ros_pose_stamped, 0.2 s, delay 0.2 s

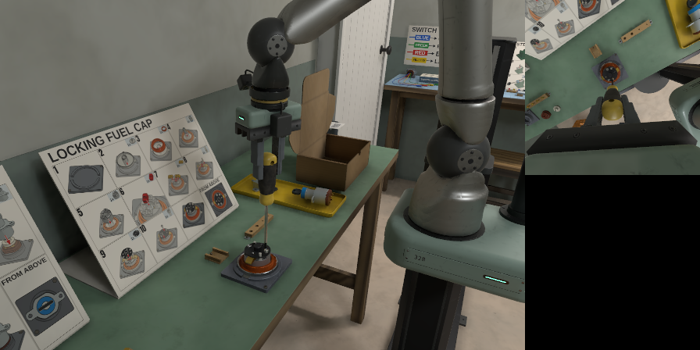R 302 -294 1030, -1 -2 -100, -91 42 0, 31. Base. Camera 915 37 1327, -80 -44 -40, -49 87 1
pose: {position: {x: 0.3025, y: -0.2942, z: 1.0304}, orientation: {x: 0.537, y: -0.844, z: 0.007, w: 0.007}}
gripper: {position: 0.0310}
base: {forward: 0.0000, left: 0.0000, turn_left: 0.000}

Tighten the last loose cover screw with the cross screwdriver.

pose: {position: {x: 0.3023, y: -0.2939, z: 1.0245}, orientation: {x: 0.404, y: -0.915, z: 0.006, w: 0.008}}
gripper: {position: 0.0001}
base: {forward: 0.0001, left: 0.0000, turn_left: 0.000}
